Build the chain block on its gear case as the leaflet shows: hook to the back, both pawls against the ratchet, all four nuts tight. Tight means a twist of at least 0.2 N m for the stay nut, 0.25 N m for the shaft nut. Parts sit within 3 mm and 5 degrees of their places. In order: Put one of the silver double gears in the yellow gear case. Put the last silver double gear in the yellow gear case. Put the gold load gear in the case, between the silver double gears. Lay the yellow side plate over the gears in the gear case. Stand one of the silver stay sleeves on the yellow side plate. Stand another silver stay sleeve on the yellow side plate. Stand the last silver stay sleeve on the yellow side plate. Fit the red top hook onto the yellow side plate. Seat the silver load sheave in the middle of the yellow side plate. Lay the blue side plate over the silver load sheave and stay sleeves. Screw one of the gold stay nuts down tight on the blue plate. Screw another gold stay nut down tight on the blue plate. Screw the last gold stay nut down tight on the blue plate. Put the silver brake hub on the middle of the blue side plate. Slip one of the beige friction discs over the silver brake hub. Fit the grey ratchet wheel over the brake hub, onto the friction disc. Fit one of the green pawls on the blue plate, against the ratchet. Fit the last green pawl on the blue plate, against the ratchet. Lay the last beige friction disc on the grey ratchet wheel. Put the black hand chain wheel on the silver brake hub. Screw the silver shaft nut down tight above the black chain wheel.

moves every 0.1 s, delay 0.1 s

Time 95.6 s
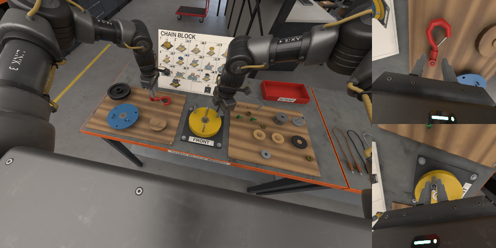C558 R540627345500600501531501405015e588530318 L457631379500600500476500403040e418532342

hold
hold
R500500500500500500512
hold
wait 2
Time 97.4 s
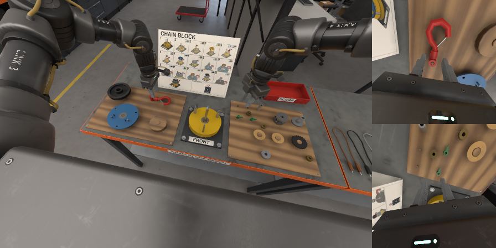C558 R574620356500600500531500405032e607525310 L457631379500600500476500403040e418532342

R549516515
R546516514
R538514511
R528511508e505516500
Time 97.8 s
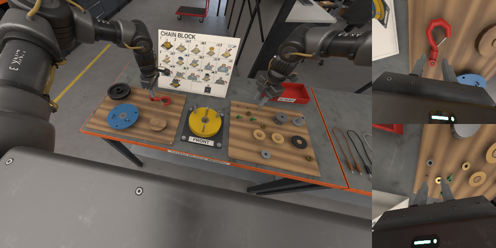C558 R593626362500600500531500405032e612530309 L457631379500600500476500403040e418532342

R516506505e504514500
R507503502e502507500
hold
hold
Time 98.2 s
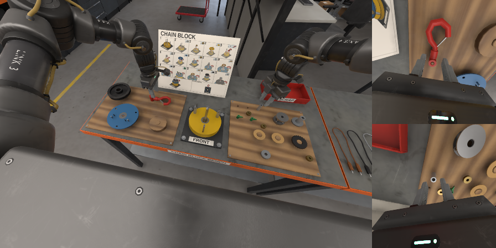C558 R601630364500600500531500405032e613535309 L457631379500600500476500403040e418532342

hold
R499508500
R499517500
R499521500
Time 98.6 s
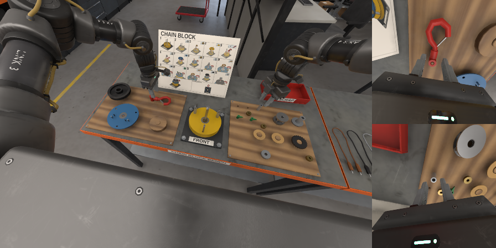C558 R601630365500600500531500405032e613536309 L457631379500600500476500403040e418532342

R500518501
R500511501
hold
hold
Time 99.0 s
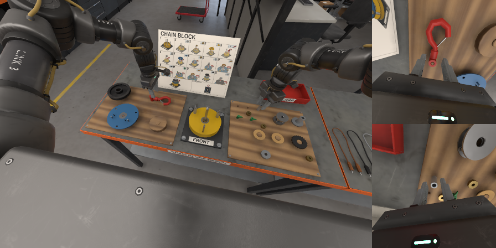C558 R601638365500600500531500405032e612541310 L457631379500600500476500403040e418532342

R500499499500500500476
hold
hold
hold
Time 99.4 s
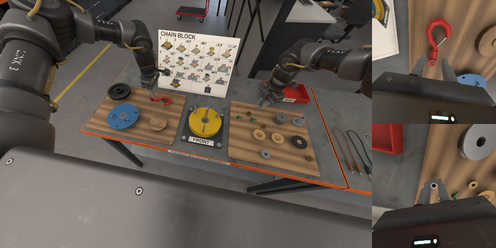C558 R601638365500600500531500405015e612541310 L457631379500600500476500403040e418532342

hold
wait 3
R500489500
R499478500
R498468499
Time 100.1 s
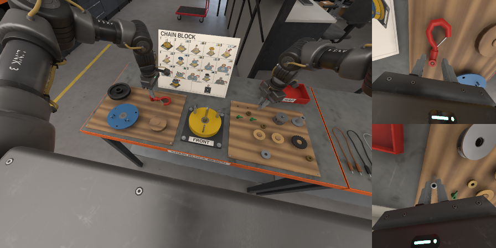C558 R601635365500600500531500405015e612540310 L457631379500600500476500403040e418532342

R494466496
R483467491
R470470485
R459475480
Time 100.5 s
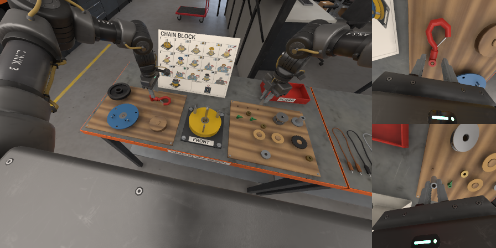C558 R596622362500600500531500405015e614531308 L457631379500600500476500403040e418532342

R453479477e496483498
R451483475e491484501
R450485474
R449487474
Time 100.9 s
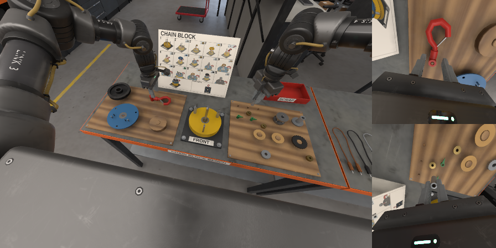C558 R576613352500600500531500405015e612523307 L457631379500600500476500403040e418532342

R448489475e479486507
R449490475e475482507
R449492474e472485508
R448492474
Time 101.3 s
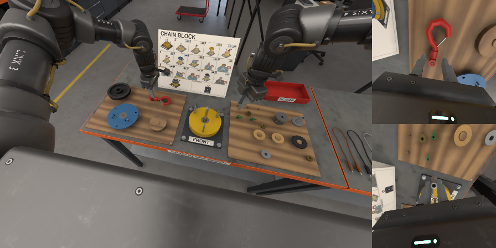C558 R558610343500600500531500405015e605518309 L457631379500600500476500403040e418532342

R447494474
R448495474
R449497474
R451500475
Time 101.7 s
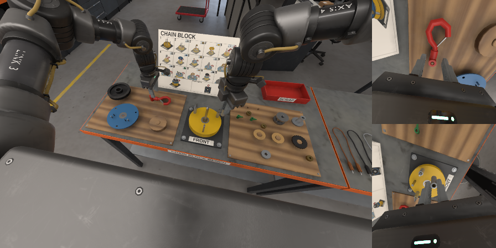C558 R538607332500600500531500405015e593516313 L457631379500600500476500403040e418532342

R456502478
R467505483
R479507489
R490506495
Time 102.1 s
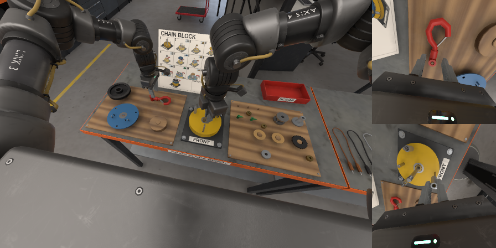C558 R522609324500600500531500405015e578517317 L458631379500600500476500403040e419532342

hold
hold
hold
R500504500e498499500
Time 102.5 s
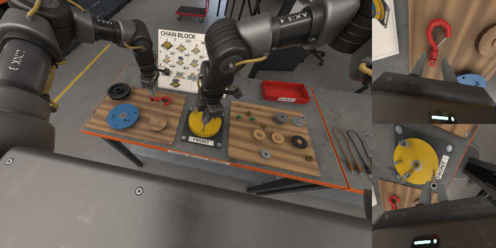C558 R520610324500600500531500405015e577518317 L457631379500600500476500403040e418532342

R501509500
R501511500
R500512500
R500516500
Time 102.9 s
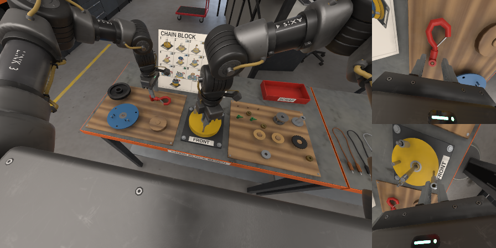C558 R521613324500600500531500405015e577519317 L457631379500600500476500403040e418532342

R500521500
R500525499
R500527499
R500522500
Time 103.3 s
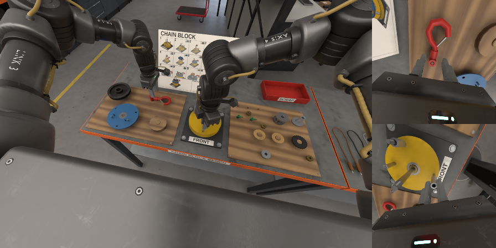C558 R521622324500600500531500405015e576525319 L457631379500600500476500403040e418532342

R500515500
R500508500
hold
hold
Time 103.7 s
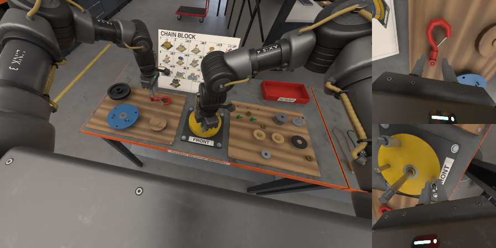C558 R521627324500600500531500405015e575531320 L457631379500600500476500403040e418532342

hold
R500501500500500500512 L500507500500499500500
L500514500500498500500
L500521500500498500500
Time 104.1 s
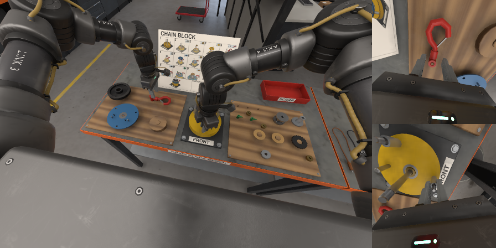C558 R521627324500600500531500405016e575530320 L457634379500600500477500403040e419534342

L500524501500498500500
L500522501
R500498500 L500516500500499500469
R501489499 L500507500
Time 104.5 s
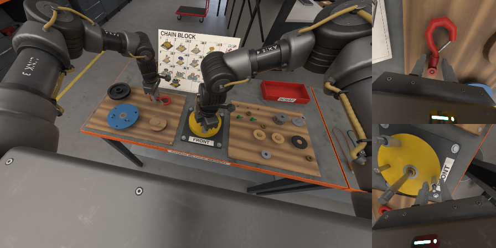C558 R521627324500600500531500405027e575531320 L457642379500600500479500402040e420539343

R502478500500499500500
R509467502500496500500 L501500499
R519463504500494500500e520468489
R534467507500491500500
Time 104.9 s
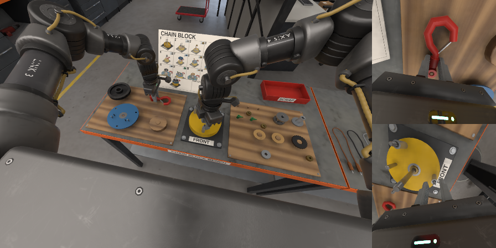C558 R523618324500600500534500406027e577525319 L457643380500600500479500402021e420540343

R546476509500489500515
R553486510499486500500
R555494511500485500529 L501498500
R556501512500483500500 L501489500
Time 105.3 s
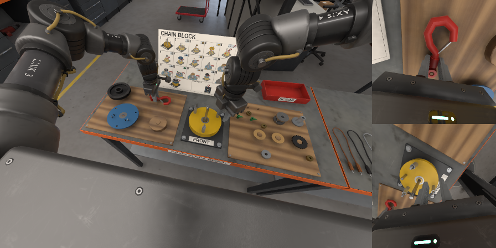C558 R543609329500600500551500414041e597516311 L457642379500600500479500402021e420540343

R556504512500482499530e541499482 L501477500
R556506511500482499500e537500482 L501462500
R555509510500481500507e534503482 L502455500
R555512510500481500500 L508456498500496499500
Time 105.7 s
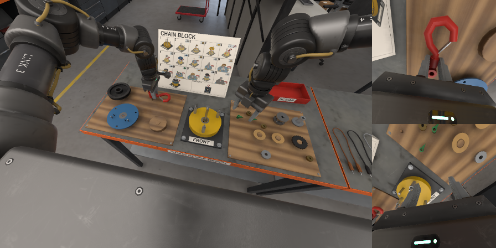C558 R563611333500600500569500427076e609516306 L458633379499600500479500402021e419535342

R554513511500481500500 L517462495500490499500
R554514511500481499500 L532469491500482499500
R554515511501481500500 L545475487500475499500
R554516511501482500500 L553482484500468499500
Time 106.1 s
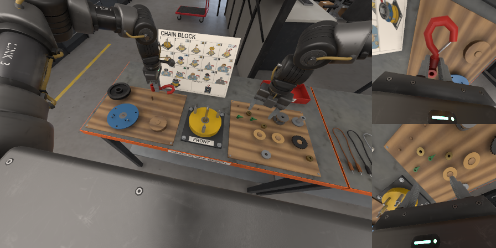C558 R587617338500600500587500450076e624520298 L469619376500600500501500400021e424526342

R554517511501483500500e522518487 L556486483500463499500
R553518511500485499500e518519490 L556490483500460499500e539501503
R552518511500487499500e517523491 L556492484500458498500e542497500
R550518510500489499500 L556495483501457498500e544496498
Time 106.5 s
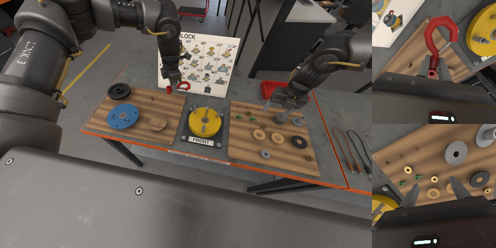C558 R605624343500600500595500468076e630526294 L488615371500600500546500411021e434526343

R544516509501491500500 L556496484501457498500e546497496
R534512507501494500500e506514497 L556498483501460499500e548502494
R523509504501496500500e505515497 L555500483501463499500e551501491
R512505501e504510498 L552503484501470499500e549504489
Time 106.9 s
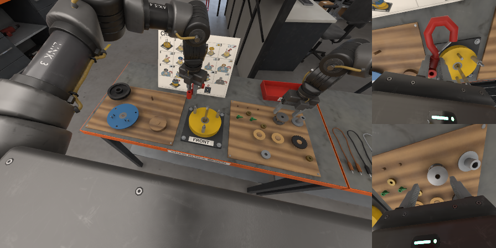C558 R621630346500600500598500478076e634533292 L510614365501600502587500450021e453526342

Re501504499 L546505486502476499500e544506489
L533508489501485499500e533509491
L520508493501491499500
R499499500 L509505497
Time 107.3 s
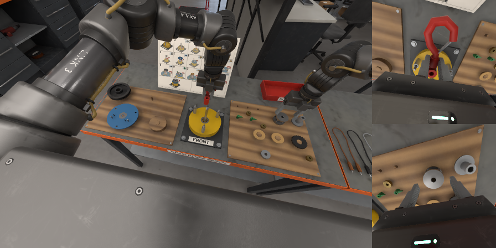C558 R623631347500600500598501480076e635535292 L527617360500600503597500478021e471528338

hold
L500499500501500500500
hold
hold
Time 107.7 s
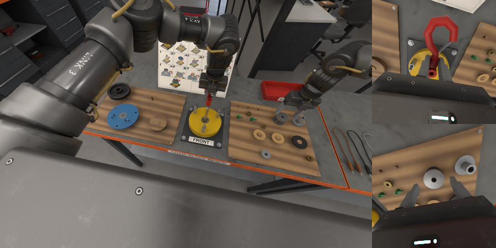C558 R623631347500600500598500479076e635535292 L528619360501600503598500480021e473530337

hold
hold
R499499499
hold
R499499499
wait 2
L500503499502500500500
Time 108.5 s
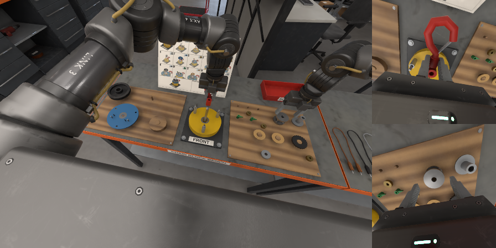C558 R623630347500600500598500480076e635535292 L528619360501600503598500479021e473530337

L499508498502500499500
L499511498
L499511499
L499516500
